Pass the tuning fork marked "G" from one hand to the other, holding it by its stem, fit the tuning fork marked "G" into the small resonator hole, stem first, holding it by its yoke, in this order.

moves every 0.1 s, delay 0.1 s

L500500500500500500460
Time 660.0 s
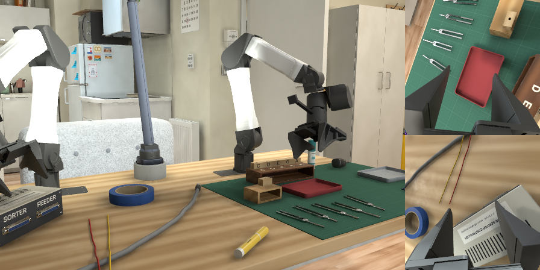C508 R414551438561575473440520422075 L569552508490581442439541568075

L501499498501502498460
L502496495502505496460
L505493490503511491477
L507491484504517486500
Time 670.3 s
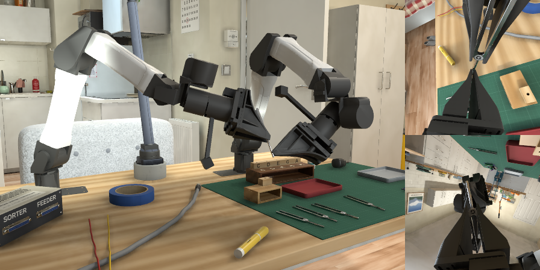C508 R537533474597521509482549585015 L538544470433558455485549586003

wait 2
L497492500498500501540
L497492500498500501540
L497493500498500501540
L497493500498500501540
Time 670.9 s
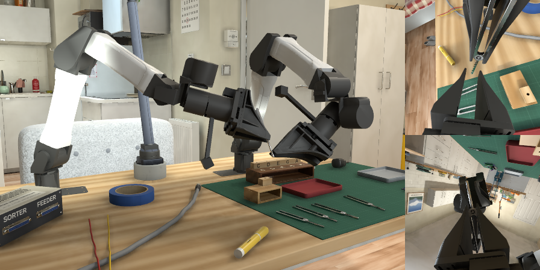C508 R537533474597521509482549585015 L538544470433558455485549586033

L497492500498500501524
hold
L501492501
L506490504498500500500
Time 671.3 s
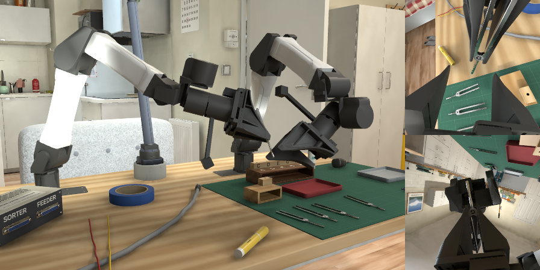C508 R537533474597521509482549585015 L538544470433558455485549586075

R502502502501499501500 L511485507499498501500
R504498508503499501500 L518478509501495502500
R505498515506500504500 L523478512505490505500
R507501522509499507500 L525482515511486509500
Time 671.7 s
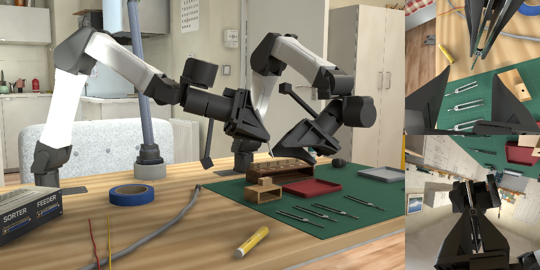C508 R537533475597522510481547586015 L542542472433558454482547586075

R508506530512498510500 L528494516516482513500
R508510534516497513500 L532508517520480515500
R508515535518498516500 L534519518520480516500
R507520531518499517500 L534525519519481516500
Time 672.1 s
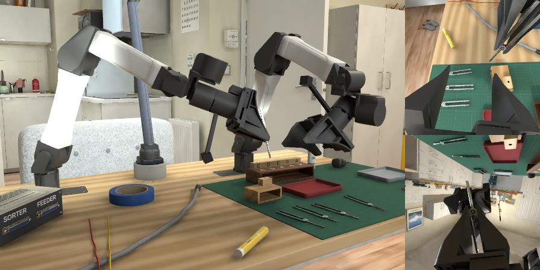C508 R539535485593532516474531591015 L553540478435559451457526587075

R505524525516499516500 L529525516516485513500
R503524519513500514500 L522520512512489510500
R503521514510500511500 L513515508508493507500
R503515510507500507500
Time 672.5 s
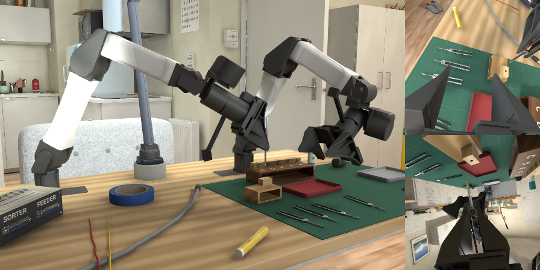C508 R540542494586545524470507595015 L564547483437558448439505579075

R503510506504499504500
R502505504
hold
L500505502
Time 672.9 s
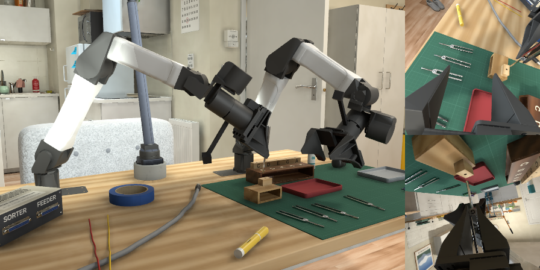C508 R541547496582551527470498595015 L567548484437558448436501577075

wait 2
R502495501501500497500
R502489499500500494500
R501489500501500491500
R498491500501500491500
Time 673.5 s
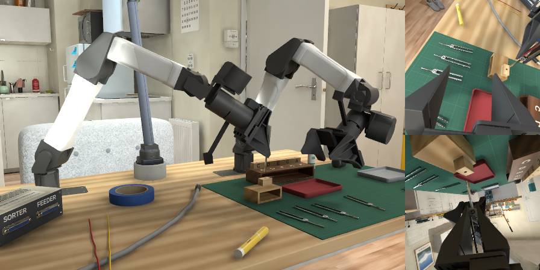C508 R541546495584548526471499596015 L567548484437558448436501577075

R498490500501500492500
R500489499
R501493499
R500499499501499497500
